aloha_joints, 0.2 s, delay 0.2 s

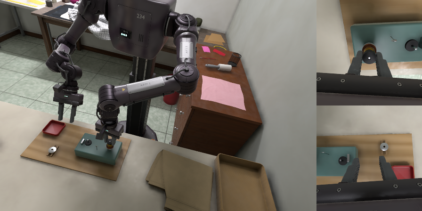R joints 13 35 -26 115 -61 -62 -92, 499 -145 181, 54 10 -84, 19 -98 0, 41. L joints 74 19 -96 78 -76 -12 148, 490 65 120, 0 0 -100, -1 -100 0, 27. Torso joints 858. Camera 937 317 840, -73 -11 -67, -30 94 17
[1.297, 0.339, -1.681, 1.366, -1.319, -0.215, 2.577, 0.25, 0.223, 0.605, -0.452, 2.002, -1.059, -1.087, -1.598, 0.37, 0.858]

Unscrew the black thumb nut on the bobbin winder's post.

[1.374, 0.322, -1.801, 1.382, -1.250, -0.131, 1.910, 0.38, 0.222, 0.608, -0.456, 1.999, -1.049, -1.085, -1.604, 0.37, 0.859]
